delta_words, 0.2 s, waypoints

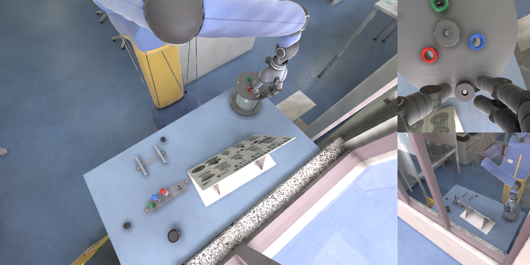R 320 728 558, 0 100 1, 99 0 12, 30, tips 0 -27 177, 15 25 178, -15 25 178. Base. Camera 922, 0 90 43, 100 0 0

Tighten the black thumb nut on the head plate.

R up 1 near 1 ccw 25 tipright 1 open 1t500500500i500501500m500501500 B500500500
